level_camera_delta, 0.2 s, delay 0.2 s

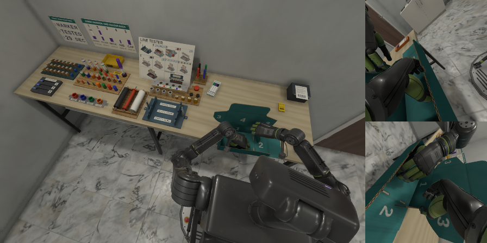R 430 880 418, 15 87 47, -96 0 29, 26, tips 15 26 124, 21 67 126, 4 67 125, -12 68 122, -27 70 110. L 316 959 353, 3 100 1, -98 2 20, 75, tips 15 -2 124, 21 -92 125, 4 -92 125, -13 -91 122, -28 -94 108. Base. Camera 1783, -2 87 49, 100 2 0

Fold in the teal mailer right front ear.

R500500500500500500499t500500500i499500500m500500500r500500500l500499500 L493496540512503497486t500488500i500506500m500504500r500504500l500504501 B500500500
